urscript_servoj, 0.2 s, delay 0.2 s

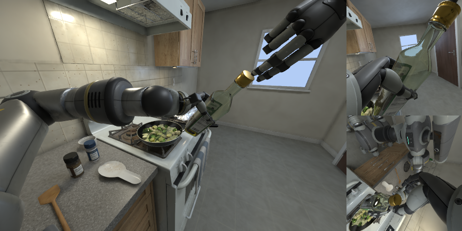R joints 126 27 -61 81 -45 95 68, 526 -1 444, 40 63 -66, -92 25 -31, 53, tips 13 7 104, 20 72 105, 5 72 105, -8 34 55, -18 33 50. L joints 129 62 -97 131 37 -47 108, 598 96 309, 46 -59 -66, -86 -10 -50, 59, tips 14 -3 106, 17 -77 107, 3 -71 106, -10 -74 102, -24 -74 92. Torso joints 215. Head 28 22. Camera 223 44 441, 82 43 -37, 47 -88 0
servoj([2.1943, 0.4721, -1.0646, 1.4063, -0.7804, 1.6510, 1.1943]) # right
rq_move(88) # right
set_thumb([0.013, 0.007, 0.104]) # right
set_index([0.020, 0.072, 0.105]) # right
set_middle([0.005, 0.072, 0.105]) # right
set_ring([-0.008, 0.034, 0.055]) # right
set_little([-0.018, 0.033, 0.050]) # right
servoj([2.2456, 1.0831, -1.6997, 2.2928, 0.6533, -0.8127, 1.8827]) # left
rq_move(69) # left
set_thumb([0.014, -0.003, 0.106]) # left
set_index([0.017, -0.077, 0.107]) # left
set_middle([0.003, -0.071, 0.106]) # left
set_ring([-0.010, -0.074, 0.102]) # left
set_little([-0.024, -0.074, 0.092]) # left
set_torso([0.215])
set_head([0.4878, 0.3833])

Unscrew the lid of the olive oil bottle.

servoj([2.2173, 0.4608, -1.1010, 1.3747, -0.7534, 1.6213, 1.3792]) # right
set_thumb([0.013, 0.006, 0.105]) # right
set_middle([0.005, 0.073, 0.105]) # right
set_little([-0.017, 0.033, 0.049]) # right
servoj([2.2498, 1.0834, -1.6996, 2.2940, 0.6588, -0.8154, 1.8772]) # left
rq_move(117) # left
set_thumb([0.012, -0.036, 0.104]) # left
set_index([0.017, -0.067, 0.108]) # left
set_middle([0.004, -0.057, 0.103]) # left
set_ring([-0.010, -0.075, 0.102]) # left
set_little([-0.024, -0.072, 0.093]) # left
